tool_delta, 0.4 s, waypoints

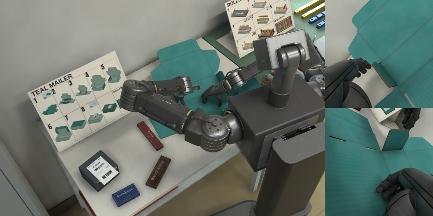R 168 1377 1189, 0 100 0, -94 0 35, 56, tips 12 4 104, 18 74 105, 3 72 104, -10 75 102, -23 75 92. L 8 1306 1153, 3 100 -5, 41 -5 -91, 81, tips 13 31 89, 18 -110 90, 4 -110 90, -11 -111 88, -26 -106 69. Base. Camera 1391, -4 76 65, 100 5 0

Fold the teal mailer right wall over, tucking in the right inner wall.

R499498512500500500501t501500500i500500500m501503501r500500500l500501499 L524463490500500500500t501500500i501500499m500500500r500500500l500500500 B500500500
